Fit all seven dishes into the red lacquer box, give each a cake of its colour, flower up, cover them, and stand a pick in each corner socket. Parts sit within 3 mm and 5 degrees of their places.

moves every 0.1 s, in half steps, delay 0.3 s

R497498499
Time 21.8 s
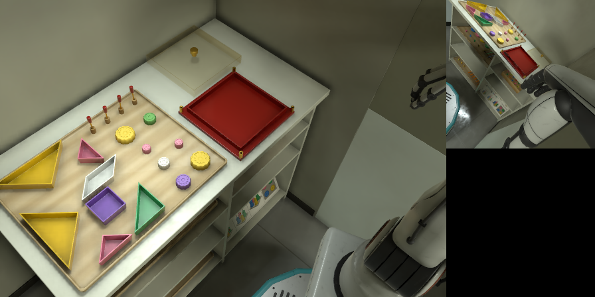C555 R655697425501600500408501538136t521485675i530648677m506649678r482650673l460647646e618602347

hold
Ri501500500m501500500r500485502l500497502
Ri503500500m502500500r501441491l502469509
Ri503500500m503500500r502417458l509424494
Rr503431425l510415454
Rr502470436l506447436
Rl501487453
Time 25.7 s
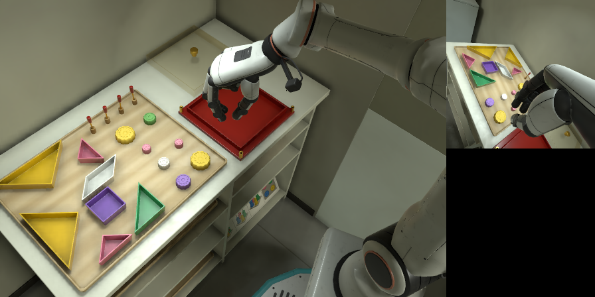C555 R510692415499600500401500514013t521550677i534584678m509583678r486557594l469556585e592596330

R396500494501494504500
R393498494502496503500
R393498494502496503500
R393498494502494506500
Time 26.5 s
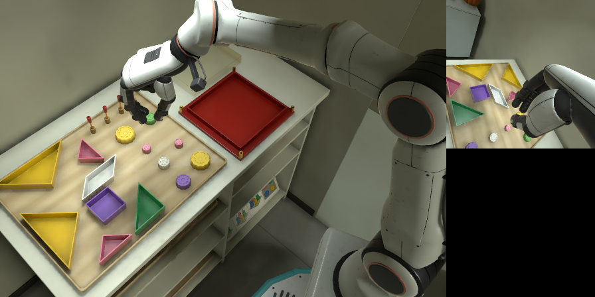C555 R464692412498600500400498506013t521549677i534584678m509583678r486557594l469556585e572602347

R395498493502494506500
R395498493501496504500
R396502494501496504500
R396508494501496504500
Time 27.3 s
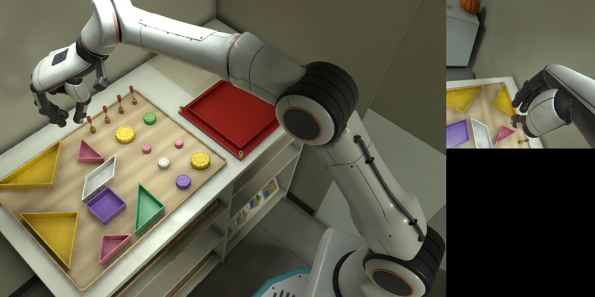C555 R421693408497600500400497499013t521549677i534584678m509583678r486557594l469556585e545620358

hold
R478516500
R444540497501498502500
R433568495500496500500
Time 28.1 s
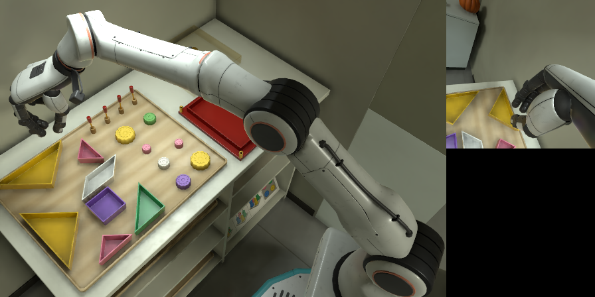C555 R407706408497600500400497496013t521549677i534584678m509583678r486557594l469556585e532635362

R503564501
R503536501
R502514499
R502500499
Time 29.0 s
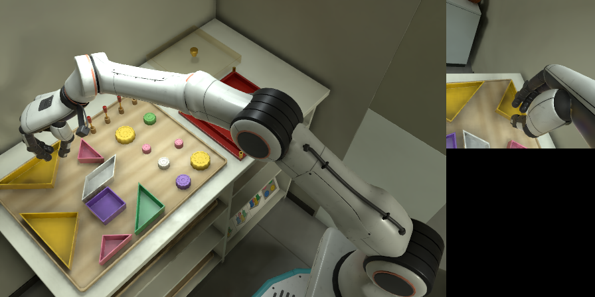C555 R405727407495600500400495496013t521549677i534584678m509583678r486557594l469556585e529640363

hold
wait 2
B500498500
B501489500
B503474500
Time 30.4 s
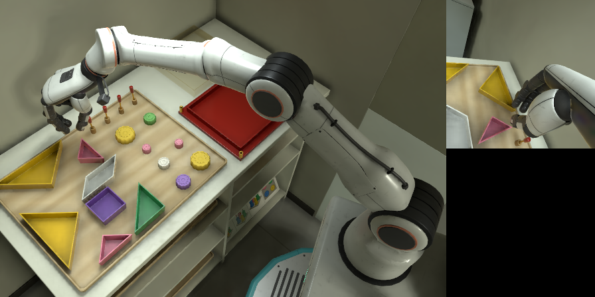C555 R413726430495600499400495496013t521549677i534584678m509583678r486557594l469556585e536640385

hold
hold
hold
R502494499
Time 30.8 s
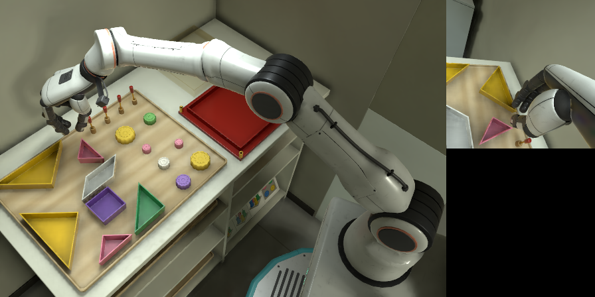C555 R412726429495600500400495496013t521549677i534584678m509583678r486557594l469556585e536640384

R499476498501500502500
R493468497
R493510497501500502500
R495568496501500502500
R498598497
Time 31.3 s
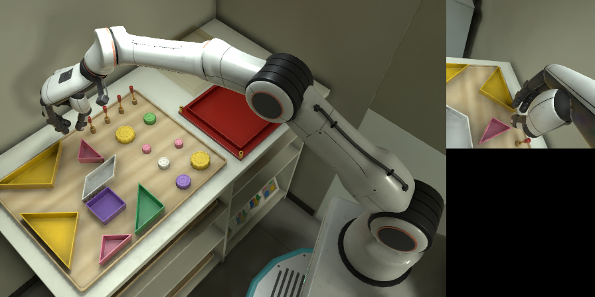C555 R412723429494600500400494496013t521549677i534584678m509583678r486557594l469556585e536639384

R499592498
R502574499499500503500
R503552501
R503524501
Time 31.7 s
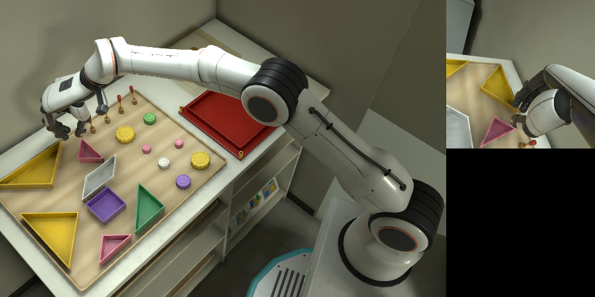C555 R410737428494600501400494496013t521549677i534584678m509583678r486557594l469556585e533645385

hold
hold
hold
R502516499
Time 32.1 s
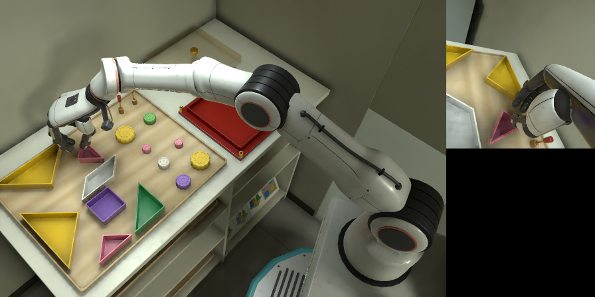C555 R410747428493600500400493496013t521549677i534584678m509583678r486557594l469556585e532648386

R502532499502498499500
R502538499
R503530501
R504516499
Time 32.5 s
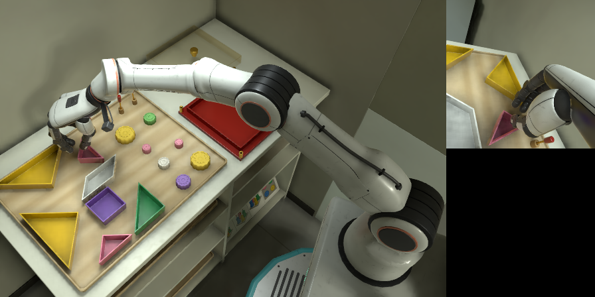C555 R410749428493600501400493496013t521549677i534584678m509583678r486557594l469556585e531650387

hold
R502498499
hold
Rt500503500i500496500m500497500
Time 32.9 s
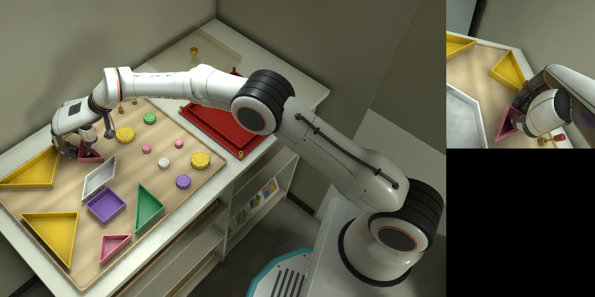C555 R410755428494600501400494495013t521549677i534584678m509583678r486557594l469556585e530652387

Rt500505500i500494500m500495500
Rt500505500i500494500m500495500
Rt500505500i500494500m500495500
Rt500504500i500495500m500495500
Rt500501500i500498500m500499500
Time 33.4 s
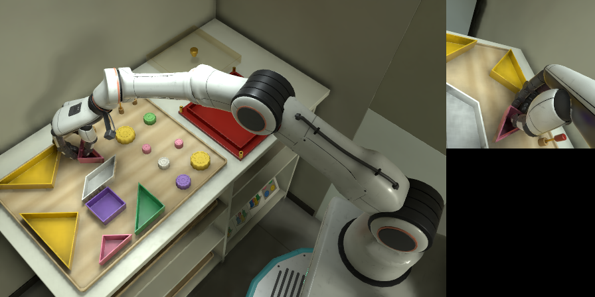C555 R410755428493600501400493495005t521553677i534579678m509580678r486557594l469556585e530652387

Rt501511496i498494497m499495497r500500498l501500498
Rt503523491i497489495m499491494r500500496l501501496
Rt504530487i496485493m499487492r500500496
Rm499487493r500500496l501501496
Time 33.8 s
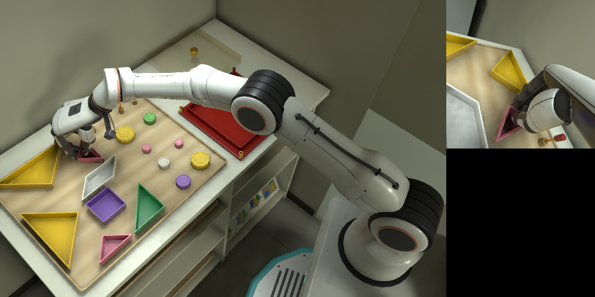C555 R410755428493600501400493495000t521555677i534576679m509577678r486557594l470556585e530652387

Rt503529488i496485494m499486493r500500496l501501497
Rr500500496l501501497
Rr499501496l500501497
R502494499
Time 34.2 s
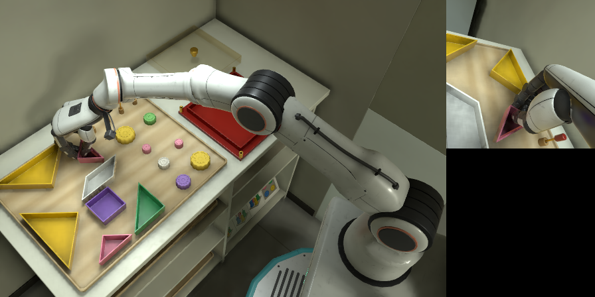C555 R410755428493600501400494495000t521557676i533575678m509576677r486557588l470557580e530652387

R502474499r500501496l500501497
R506454501
R521440512r500501497l500501497
R543440526
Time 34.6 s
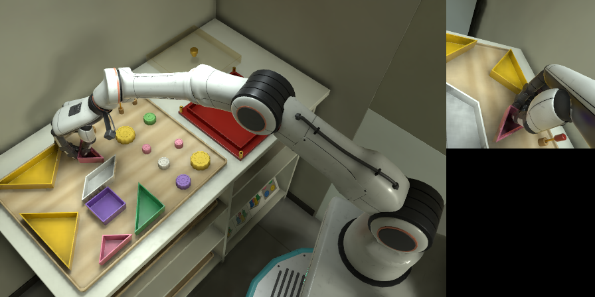C555 R410754428494600501400494495000t521557676i533575678m510576677r486558584l470558576e530651387

R567456541r499502498
R584474551
R592490555
R593496557
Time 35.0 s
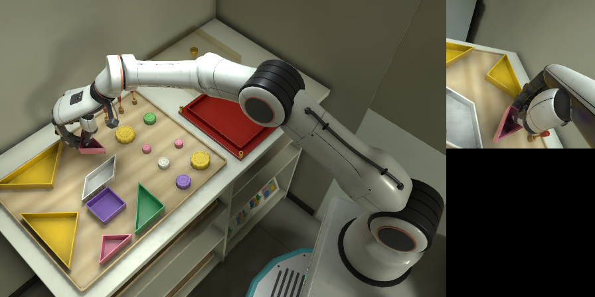C555 R416743432493600502400493495000t521557676i533575678m510576677r486559581l469559573e537641387

R593498557499500498500
R593498557
R595498556
R593500557
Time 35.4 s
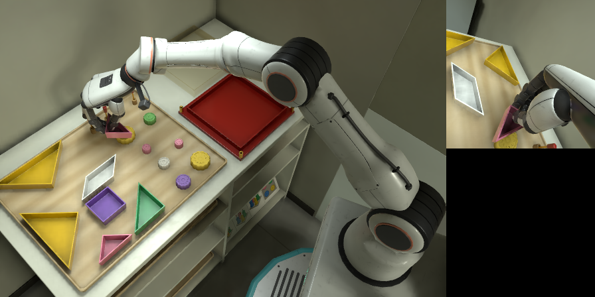C555 R435741444492600502400492495000t521557676i533575678m510576677r486560580l469559573e547633392

R593500557
R593500557
R595498556
R592498555499502498500
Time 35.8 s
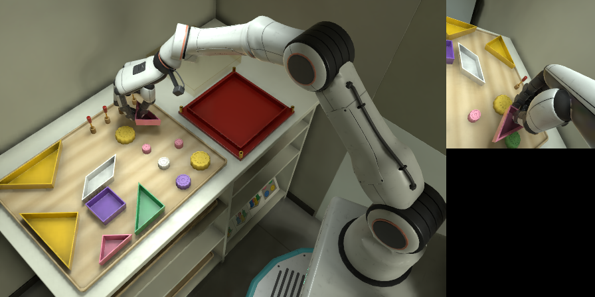C555 R453741455492600502400492495000t521557676i533575678m510576677r486560580l469559573e554629396

R593500557
R592498555
R592498555
R592498555
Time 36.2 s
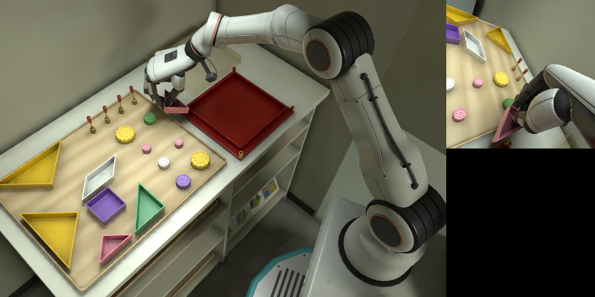C555 R475741469492600501400492496000t521557676i533575678m510576677r486560580l469559573e565627402

R593500557
R590500557
R591500554
R591500554
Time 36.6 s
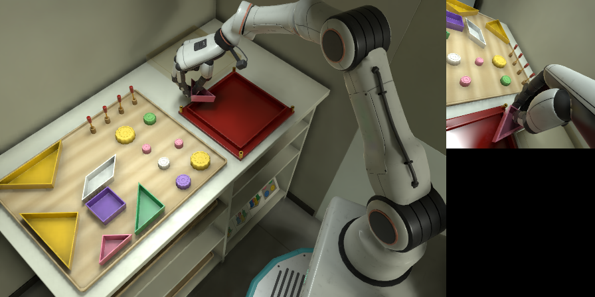C555 R495741482492600501400493496000t521557676i533575678m510576677r486560580l469559573e573628408

R588500553
R581506551
R565514538
R542516522
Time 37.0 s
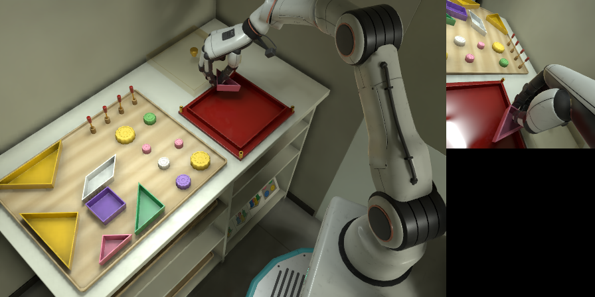C555 R514741494493600501400493496000t521557676i533575678m510576677r486560580l469559573e581632414

R518510509
hold
hold
R501496497502500499500
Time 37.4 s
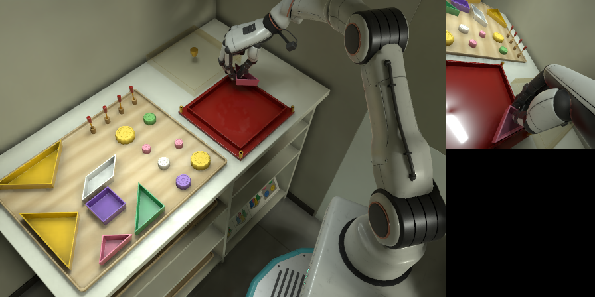C555 R526744502493600501400493496000t521557676i532575678m510576677r486560580l469559573e585635418

hold
hold
R497502499498500494500
R494508499496502491500
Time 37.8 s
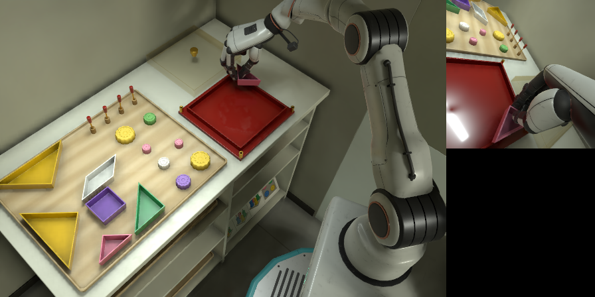C555 R527744502494600501400494496000t521557676i532575678m510576677r486560580l469559573e585636418

R494516499
R497524499499500498500
R500526500
R502522499
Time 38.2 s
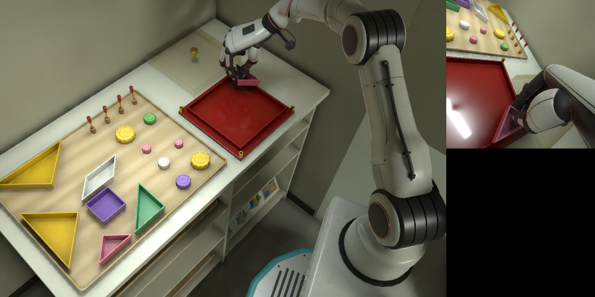C555 R526746502498600499400498497000t521557676i532575678m510576677r486560580l469559573e583638419

R502518496
R501512497
R501504497
hold
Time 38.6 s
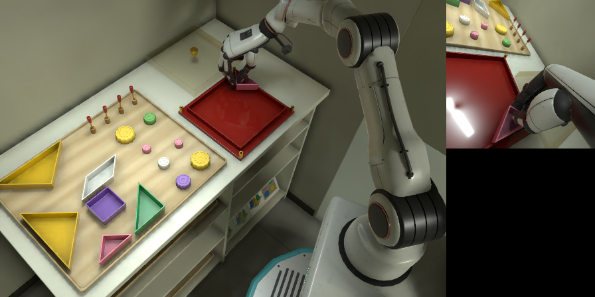C555 R526752502498600499400498497000t521557676i532575678m510576677r486560580l469559573e583641421

hold
R502498499
Rt503521492i498489496m498489495r500501499
Rt501507498i500496499m499496499
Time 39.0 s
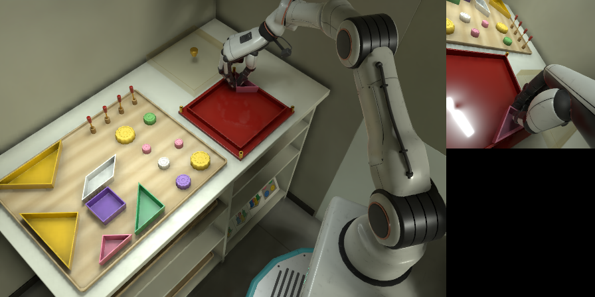C555 R526753502498600499400498497000t521557676i532575678m510576677r486560580l469559573e583641421

Rt500499500i500501500m500501500r500499500
Rt500499500r500499500
Rt500499499i499502499m500502499
Rt500498500i500502500m500502500
Rt500494500i500508500m500506500r500500502l500499502
Ri501506500r500499502
Rm499504500r500498508l501497507
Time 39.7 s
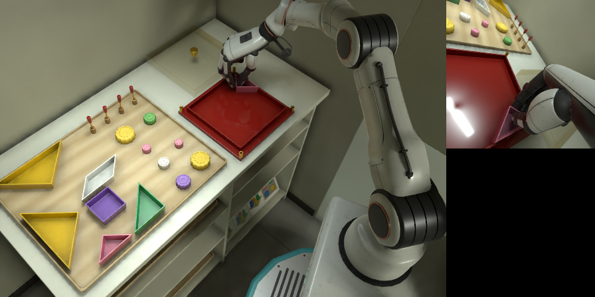C555 R526753502498600499400498497002t521555676i532578678m510578677r486560580l469559573e583641421

Ri501500500m499501500r500499506l501499504
R501494497r500499504l502497505
R499474496r500500503l501498504
R494456492499502498500l501498504
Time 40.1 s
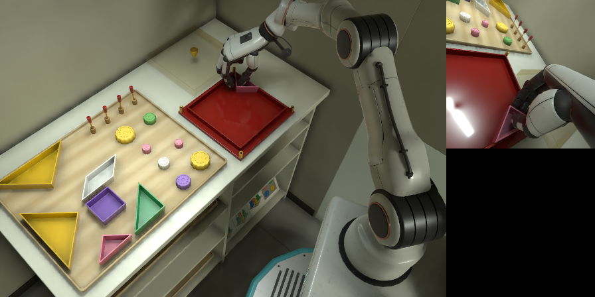C555 R526753502498600499400498497013t521549676i533584678m509584678r486558586l469557577e583641421

R469452473499506496500r500500503
R442462448500512493500r500500503l500501502
R426476432502514492500r500500503
R423488432500516490500r500500503l500501502
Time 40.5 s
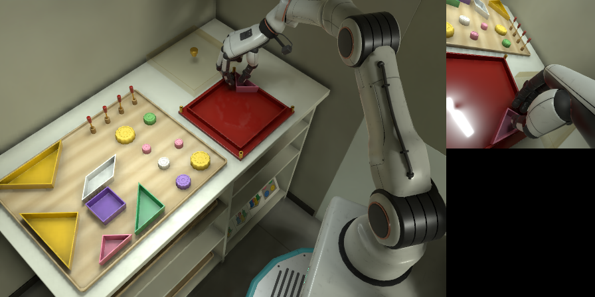C555 R525749502498600499400498497013t521549676i534583678m509584678r486558590l470555582e583639419

R423496432499516491500
R422498430500516493500
R422498430501516494500
R422496430501516494500
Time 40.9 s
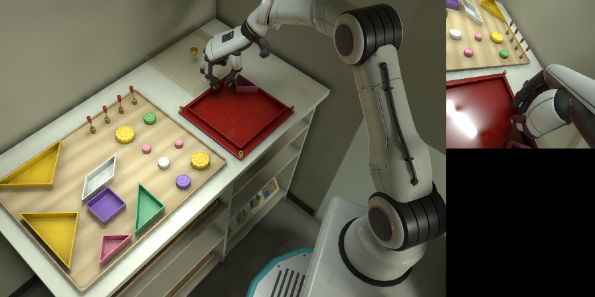C555 R511744489504600499400504508013t521549676i534583678m509584678r486557593l470555584e576628409

R425496430499516496500
R424498429499516496500
R422498430501516497500
R423498432502516499500
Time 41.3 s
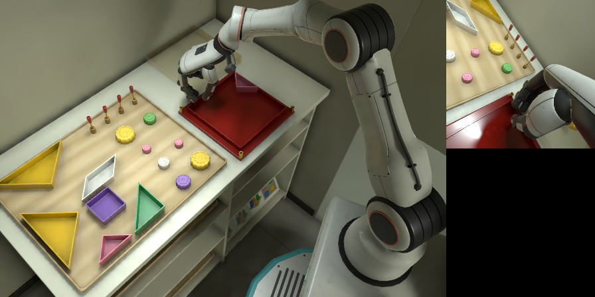C555 R494744475509600497403510521013t521549676i534583678m509584678r486557594l470556585e568623400

R425498430500516500500
R426498432500516500500
R426498432501516502500
R425498430502516503500
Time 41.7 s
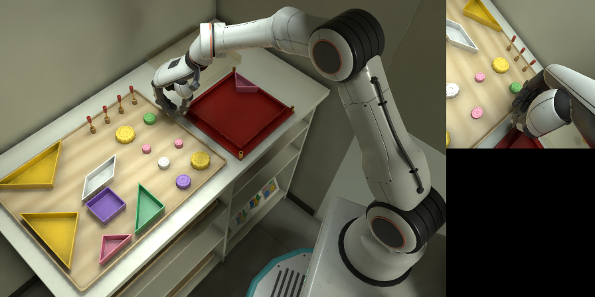C555 R475744458512599495407513534013t521549676i534583678m509584678r486557594l470556585e559620389

R426498432503516505500
R426498432505516507500
R430498434506516508500
R430498434506516508500
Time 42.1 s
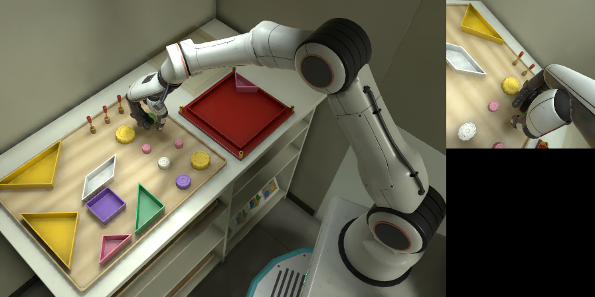C555 R461744445510599494411512544013t521549676i534583678m509584678r486557594l470556585e554620384

R432500437506514508500
R432500437506514508500
R434504436506516508500
R434506436506516508500
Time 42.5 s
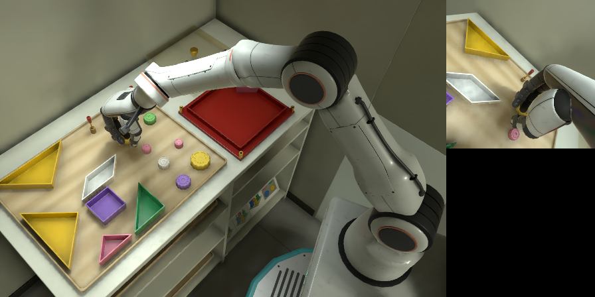C555 R444744430505600497417506555013t521549676i534583678m509584678r486557594l470556585e547621376

R445512448506512505500
R462516466505508504500
R480514482502506503500
R495506493
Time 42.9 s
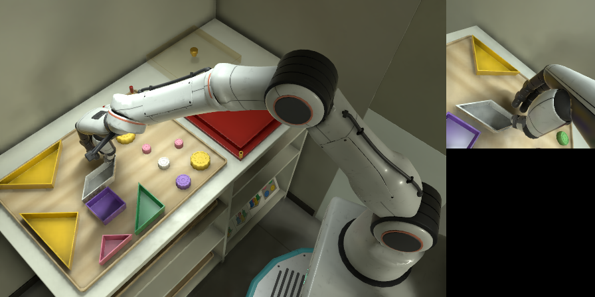C555 R427745415499600501424499565013t521549676i534583678m509584678r486557594l470556585e538626367

hold
hold
hold
R503512501
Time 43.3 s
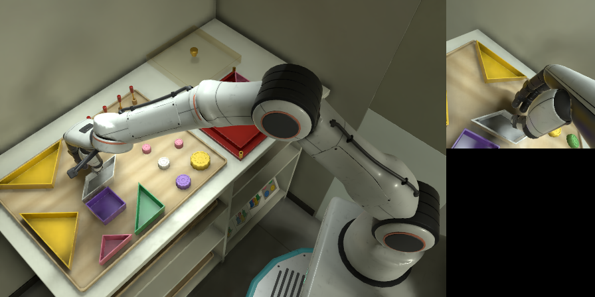C555 R423748411498600502426497567013t521549676i534583678m509584678r486557594l470556585e536628366

R503526501498498501500
R503530501
R501524502
R503514501
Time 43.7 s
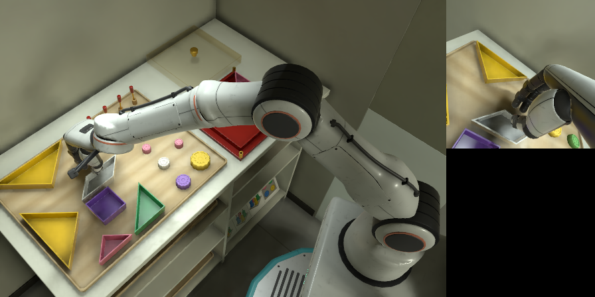C555 R423749411498600502426496567013t521549676i534583678m509584678r486557594l470556585e536629366

R503504501
hold
hold
Rt500501501i500497500m500498501
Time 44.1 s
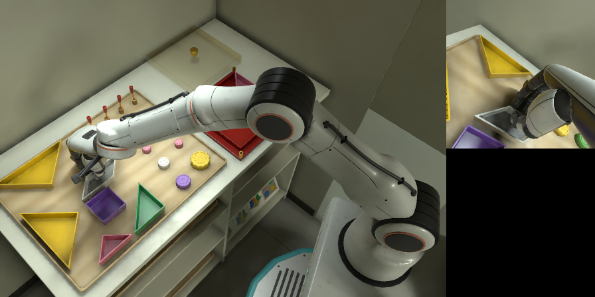C555 R423755411497600502425497567013t521549676i534583678m509584678r486557594l470556585e534631367

Rt500503501i500495500m500496501
Rt500504500i500494500m500495500
Rt500506500i500494500m500494500
Rt500506500i500494500m500494500
Rt500502500m500495500
